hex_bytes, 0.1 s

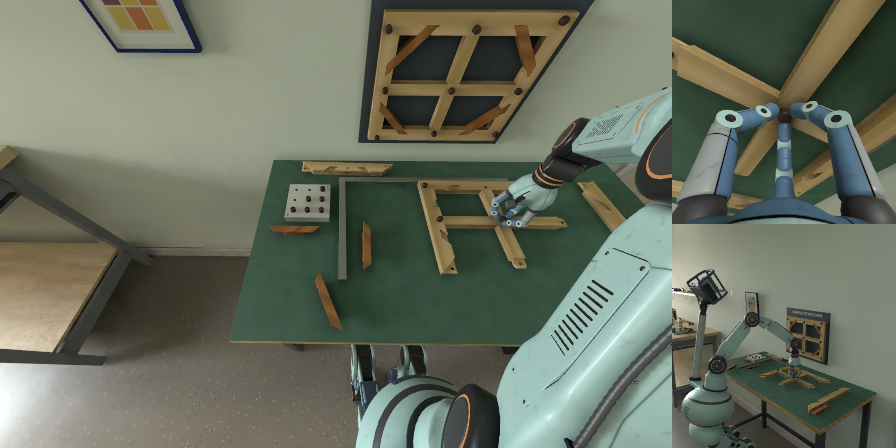R 483 523 370, 0 100 0, 1 0 100, 16, tips 0 -15 146, 14 8 146, -14 9 146. Base. Camera 560, 0 83 55, 100 0 0

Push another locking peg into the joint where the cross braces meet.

80680176F800800800C98800800800800800800800800800800800800
